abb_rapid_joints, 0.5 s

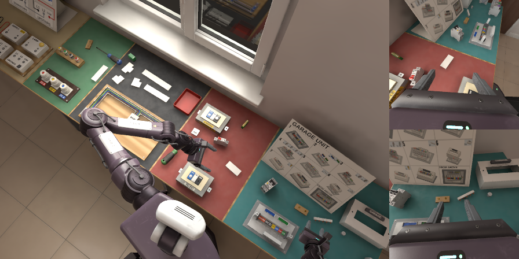R joints 53 83 -83 110 -13 -15 -96, 540 -338 131, 71 19 -68, 27 -96 1, 50. L joints 62 89 -90 130 -27 0 -117, 401 184 164, 37 -59 -72, -85 -53 0, 92. Torso joints 807. Base. Camera 72 -61 1508, 26 28 -92, 75 -67 1
T_ROB_R: MoveAbsJ [52.7,83.4,-83.5,110.1,-13.3,-15.0,-95.7], vmax, fine, tool0;
T_ROB_R: g_MoveTo 50.2;
T_ROB_L: MoveAbsJ [61.6,89.1,-89.7,130.5,-27.0,0.1,-117.0], vmax, fine, tool0;
T_ROB_L: g_MoveTo 91.9;
Set_torso [806.8];
Set_base [0.0,0.0,0.0];

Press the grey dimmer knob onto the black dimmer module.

T_ROB_R: MoveAbsJ [55.9,73.4,-84.5,91.7,-13.8,-24.8,-81.3], vmax, fine, tool0;
T_ROB_L: MoveAbsJ [62.3,87.9,-88.6,130.1,-27.1,-1.9,-113.5], vmax, fine, tool0;
Set_torso [805.6];
Set_base [0.1,-0.1,0.0];
